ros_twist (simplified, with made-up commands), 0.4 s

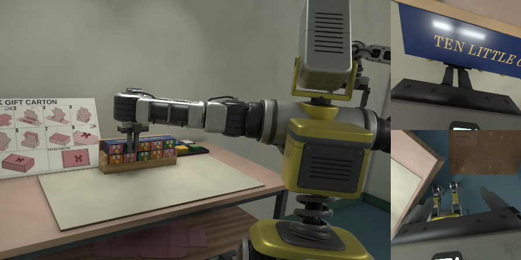R 352 -197 342, 0 0 -100, 0 -100 0, 110. L 335 578 108, 0 0 -100, 62 -78 0, 12. Base. Camera -832 280 490, 97 5 -23, 7 -99 9

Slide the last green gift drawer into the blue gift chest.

right_twist: {linear: {x: 0.000, y: 0.000, z: 0.000}, angular: {x: 0.00, y: 0.00, z: 0.00}}
right_gripper: {position: 0.110}
left_twist: {linear: {x: 0.011, y: 0.010, z: 0.000}, angular: {x: 0.00, y: 0.00, z: 0.00}}
left_gripper: {position: 0.025}
cmd_vel: {linear: {x: 0.000, y: 0.000}, angular: {z: 0.000}}
